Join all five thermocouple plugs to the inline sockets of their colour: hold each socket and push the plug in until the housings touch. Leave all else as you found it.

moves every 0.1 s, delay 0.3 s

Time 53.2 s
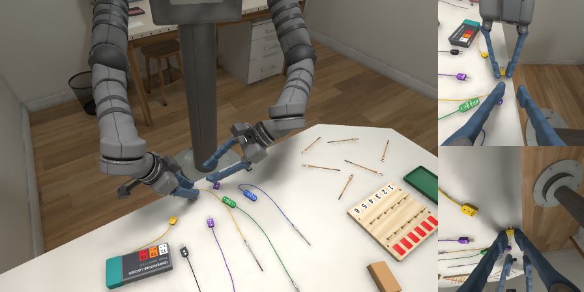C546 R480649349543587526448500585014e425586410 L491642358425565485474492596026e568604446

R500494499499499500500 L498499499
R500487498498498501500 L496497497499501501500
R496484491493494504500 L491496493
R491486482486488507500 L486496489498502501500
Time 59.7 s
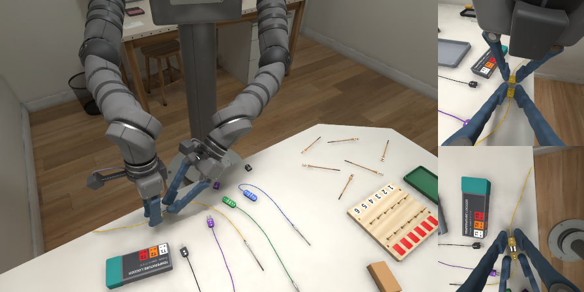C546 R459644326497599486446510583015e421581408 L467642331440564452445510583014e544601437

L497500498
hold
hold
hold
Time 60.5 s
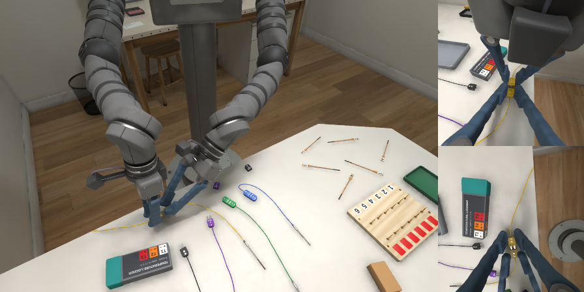C546 R458644325496599486446510583015e421581408 L466642330440564452445510583014e542600436

R507500503500500499500 L492499497
R507500503 L492499496499500501500
R508500503 L491498496
hold
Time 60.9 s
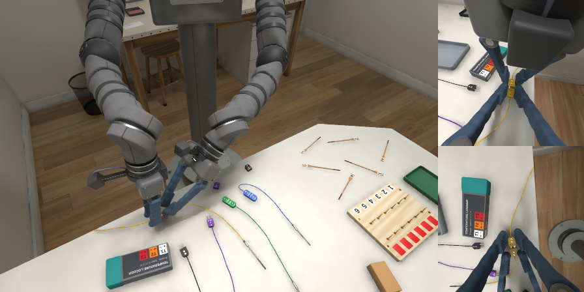C546 R459644325496599486446509584015e422581408 L465642330440564453445510583014e542599436

hold
R506500503 L494498498
R503500501 L496499499
L497499499
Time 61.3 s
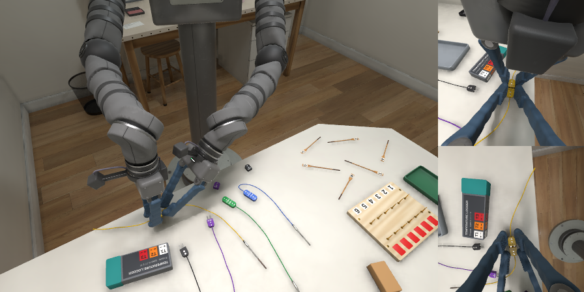C546 R458644325495599486446510584015e421582408 L465642330440565452445510583014e541599435

hold
hold
hold
R502500501 L499499500
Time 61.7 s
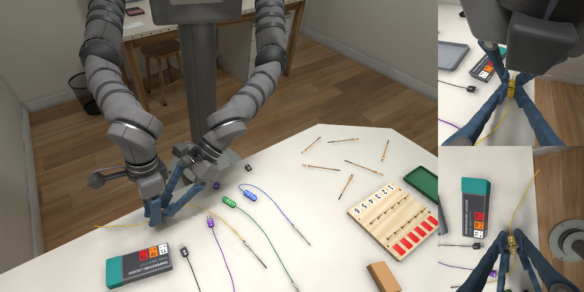C546 R459644325496599486446510584015e421582408 L464642329440564452445510583014e541599436

R500500500500500500510 L500499501
R500500500500500500506
L500500500
hold
R499500500
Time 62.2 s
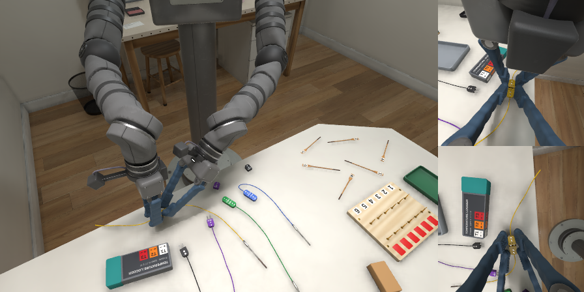C546 R459644326496599486446510584015e421582408 L465642329440564452444510583014e541599436

R497501498
R494502496
R492502494
R492502494
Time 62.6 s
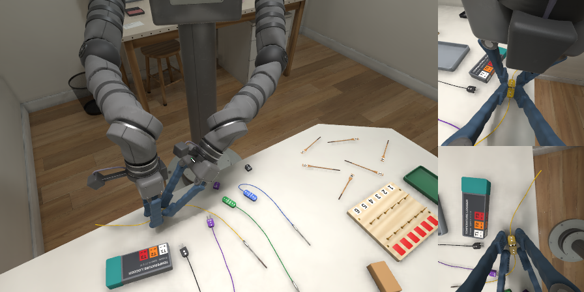C546 R459644325496599486446510584021e421582408 L465642329439563452445510583014e541599436

R494502496
hold
R499500499
R499500500500500500488
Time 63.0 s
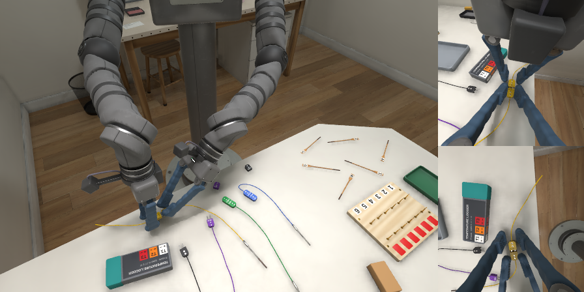C546 R456645324496599486446510584021e421581408 L465642329439563452445510583014e541599436

hold
R500500500
hold
hold
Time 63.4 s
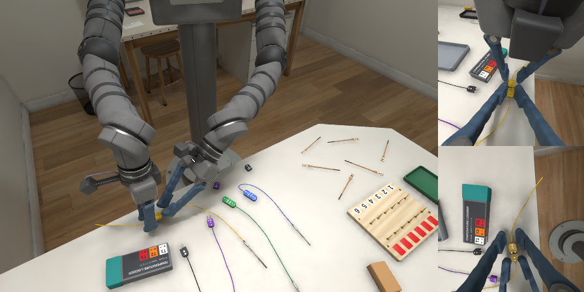C546 R455645323496599486446510584021e421580407 L465642329439563452445510583014e541599436

hold
hold
R502500501 L498499500
R504500502 L497499499
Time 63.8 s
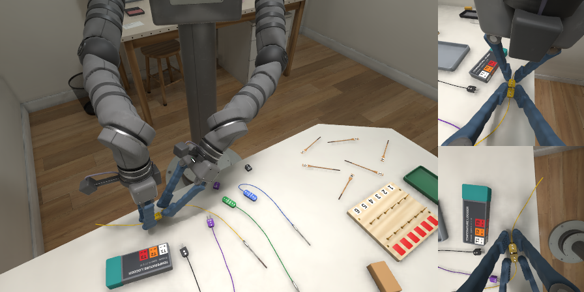C546 R455645323496599486446510584008e421580407 L465642329439563452445510583014e541599436

R506500502 L495499498
R507500503 L494499497
L492498497
R507500503 L492498497
L492498497
R506500502
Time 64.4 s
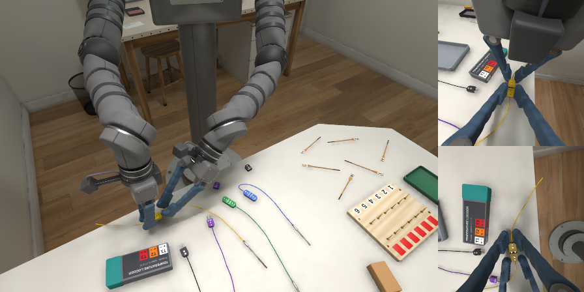C546 R456645323495599486446509584009e421580408 L464642329440564452445510583014e540599435

R505500502 L496498499
R504500501 L497498499
L497499499
hold
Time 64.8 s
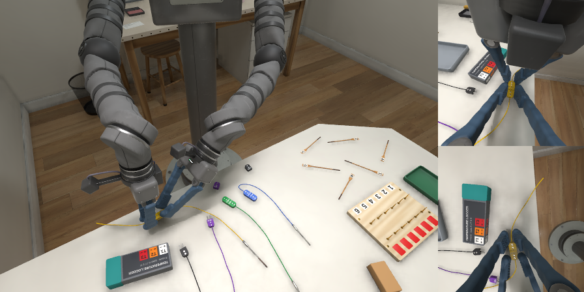C546 R456645324495599486446509584009e422581408 L464642329440564452445510583014e539598435

hold
R502500501500500499512 L499499500
R500500500 L500500500
R500499501 L500500500
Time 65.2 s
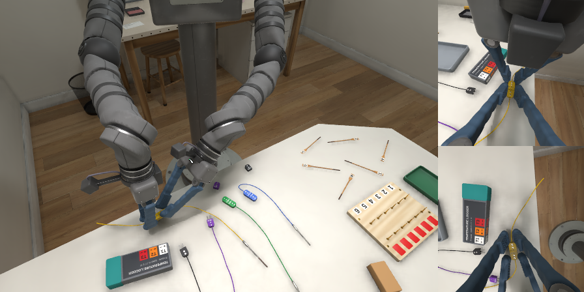C546 R456645323496599486446510584009e422580408 L464642329440564452445510583014e540599435

R502499502 L500500500
R504498504
R506498505
R505499504
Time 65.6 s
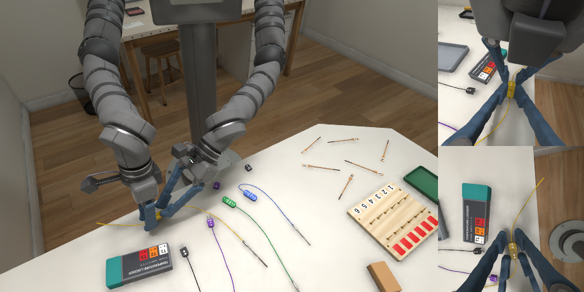C546 R456645324496599486446510584021e421581408 L464642329439563452445510583014e540599435

hold
hold
R500500500500500500479
hold
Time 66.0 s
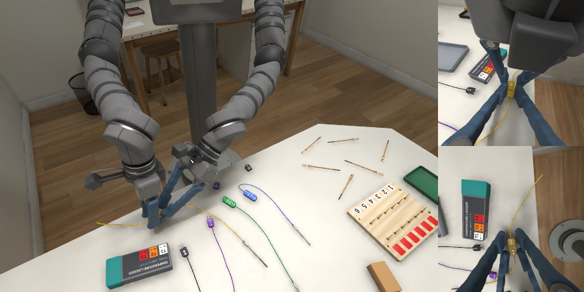C546 R458645325496599486446510584021e421582408 L464642329439563452445510583014e540599435

hold
hold
hold
R500500500
hold
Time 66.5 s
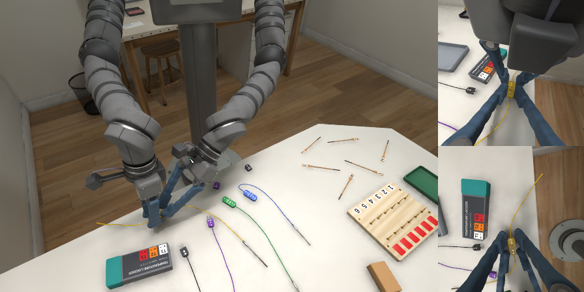C546 R458644325496599486446510584015e421582408 L464642329439563452445510583014e540599435

L501500500
R499500499
hold
hold
hold
R498500500500500500511
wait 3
R500500500 L501500501
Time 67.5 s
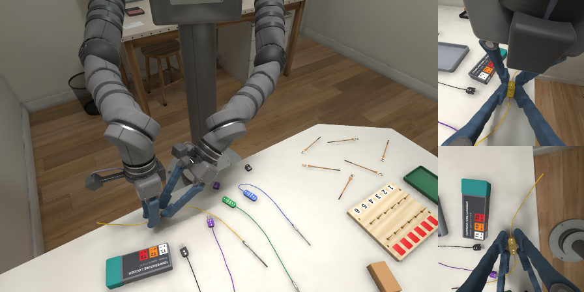C546 R458644325497599486446510584015e421581408 L464642329439563452445510583014e540599435

hold
R498496499 L501496500500499500500
R494490496 L502489500500497500500
R493482492498494500500 L504481501501493500500
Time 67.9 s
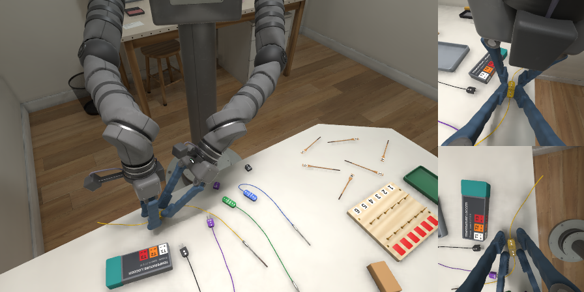C546 R457645325497599486446510584026e421582408 L464642329439563452445510583014e540599435

R499475488495484499500 L507474502502488501500
R508475485492473499500 L510474502503484502500
R516479484489467499500 L512481502502483502500
R521487484487464500500 L512490502502483502500
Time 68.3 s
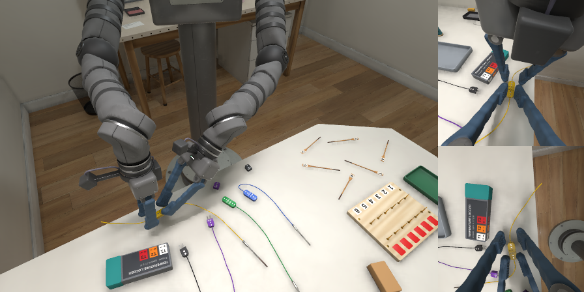C546 R456642324497599485445511583026e420580408 L465639329441564450442510581014e542600436

R524493484485463501500 L511497501501484502500
R524498484484462502500 L511503501501484503500
R524501484483463504500 L510508501500485503500
R524504484482464505500 L509513502500486503500
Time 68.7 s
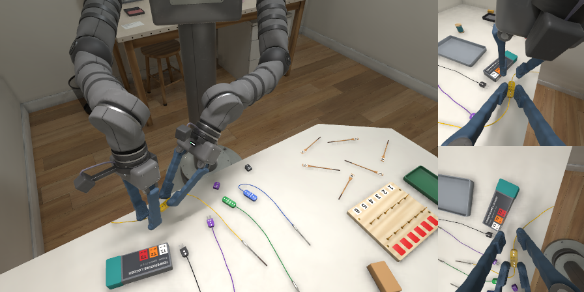C546 R460634318505596474419519556026e416580407 L469632330451564441427506568014e544603439

R525506484481465506500 L508517502499487502500
R523510484481467506500 L508521502499488502500
R521512486481470507500 L507523502499490502500
R518513488483474507500 L505524501500492502500
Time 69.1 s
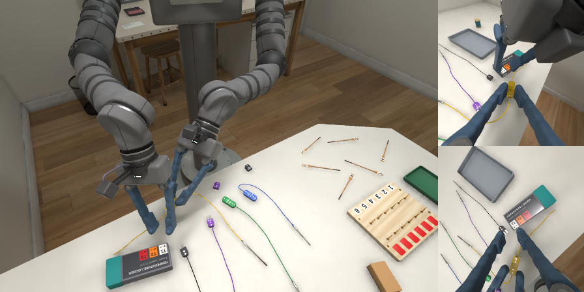C546 R469634313516590461403522510026e414582409 L472634330460563433415502553014e542608443

R516513490485478506500 L503525501500495501500
R513513492487483505500 L502522500500497500500
R509513494490488504500 L501517500
R506510496494493502500 L500510500
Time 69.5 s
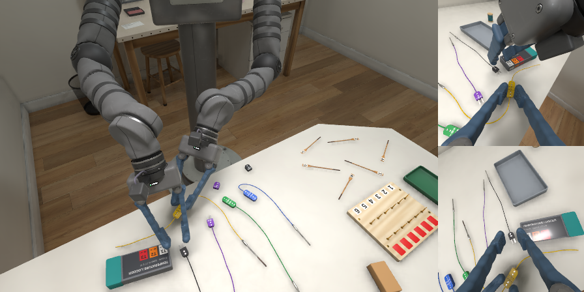C546 R476638307526582449405511469026e414585410 L475641331467562428409500542014e540612448

R503505498497496501500
hold
hold
hold
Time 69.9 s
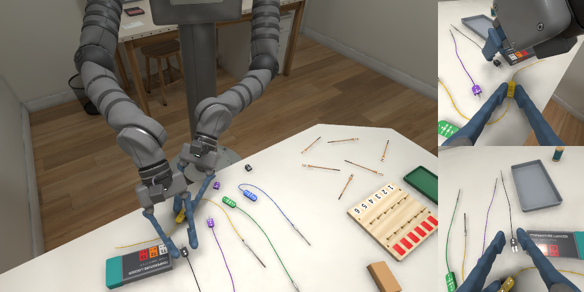C546 R480642305530577444412500453026e415587411 L475648331469562428408500539014e538613450

hold
hold
hold
hold
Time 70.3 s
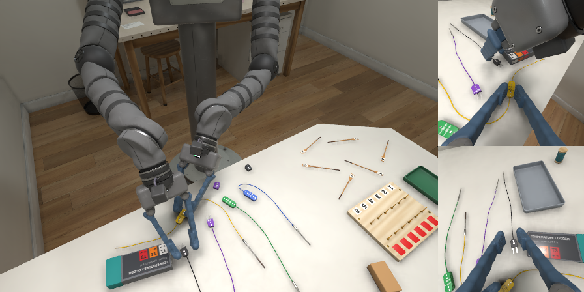C546 R481642305531577444413500451026e415587411 L475648331469562428408500539014e538614450

hold
hold
hold
hold
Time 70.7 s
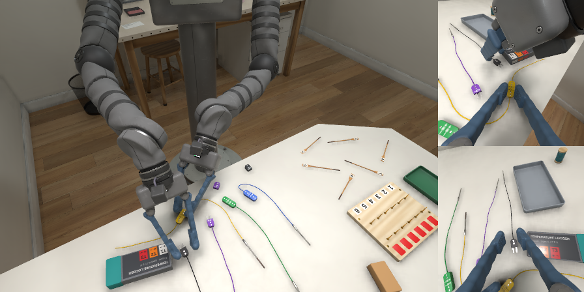C546 R481642305531577444413500451026e415587411 L475648331469562428408500539014e538614450

L500500500500500500512
hold
hold
hold
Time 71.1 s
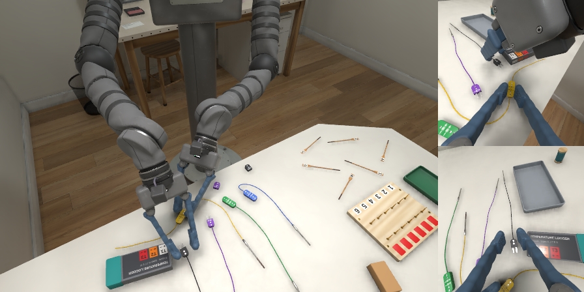C546 R481642305531577444413500451026e415587411 L475648331469562428408500540014e538614450

hold
Le506497497
Le516492490
Le523486485
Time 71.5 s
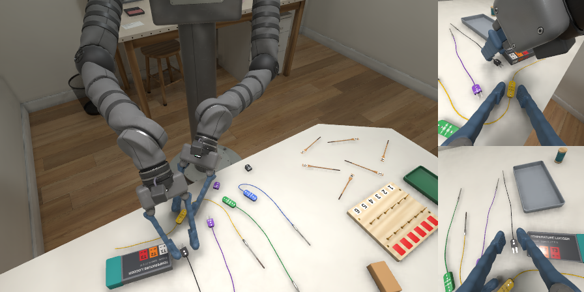C546 R481642305531577444413500451026e415587411 L475648331469562428408500540026e539614450

Le526482482
Le525479481
R500501500 Le524477480
Le521475480
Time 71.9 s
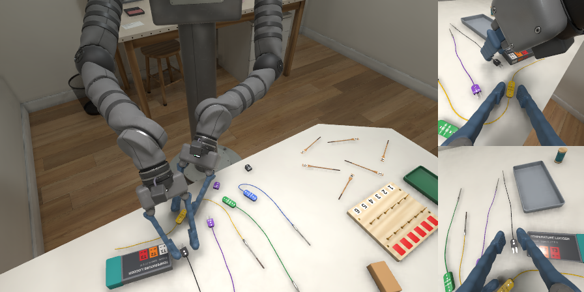C546 R481642305531577444413500451026e415587411 L475648331469561427408500539026e543611447

L501497500501500501500e518476482
L503490502502499501500e515482488
L509483508507496502500
R499500500 L521482520516491504500
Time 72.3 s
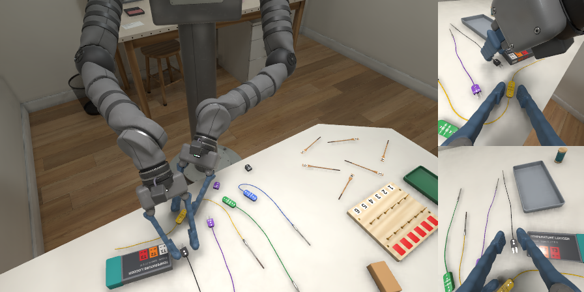C546 R481642305531577444413500451026e415587411 L475648331469561427408500539026e551604440

L534485531525485506500
R499501499 L543490539530481507500e523492501
L547494543532478506500e521490499
L548497545533475504500
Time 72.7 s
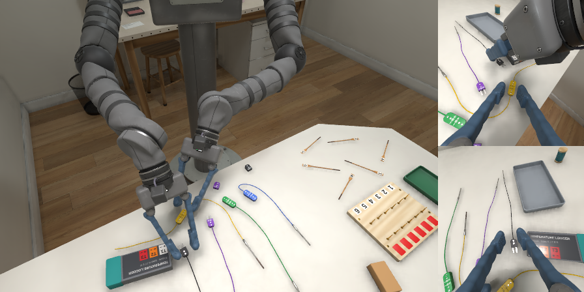C546 R480643305531577444413500451026e415587411 L478644334471566431406495534026e557599437

L548499545533474501500
L548502546532473499500
R499501499 L548505544531472497500
L546507541528473496500
